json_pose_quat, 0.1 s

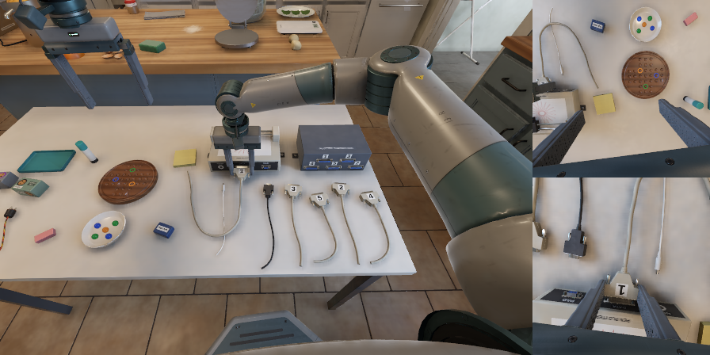R 612 15 34, 1 0 -100, 11 99 0, 54. L 659 294 280, 0 0 -100, 0 100 0, 128. Camera 129 -8 581, 63 -8 -77, -12 -99 0
{"right": {"position": [0.612, 0.015, 0.034], "rotation": [0.003, 0.054, 0.999, 0.001], "gripper": 0.054}, "left": {"position": [0.659, 0.294, 0.280], "rotation": [0.000, 0.000, 1.000, -0.001], "gripper": 0.128}}

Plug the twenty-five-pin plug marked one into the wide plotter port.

{"right": {"position": [0.630, 0.014, 0.034], "rotation": [0.024, 0.054, 0.998, -0.001], "gripper": 0.044}, "left": {"position": [0.661, 0.294, 0.279], "rotation": [0.000, 0.000, 1.000, 0.000]}}
